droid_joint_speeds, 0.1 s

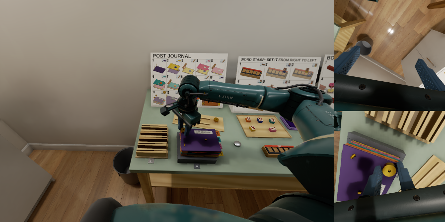R joints 67 53 -76 108 -105 89 -49, 436 -240 91, 1 0 -100, 98 19 1, 30. L joints 0 125 27 112 -47 98 -147, 321 329 415, 0 0 -100, 0 100 0, 110. Torso joints 406. Base. Head -22 42. Camera 107 -31 541, 69 -28 -67, -37 -93 0

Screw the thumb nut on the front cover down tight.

[0.09, 0.02, -0.10, 0.01, 0.04, -0.05, -2.11, 0.73, 0.00, 0.00, 0.00, 0.00, 0.00, 0.00, 0.00, 0.00, 0.000, 0.000, 0.000, 0.00, 0.00, 0.00]
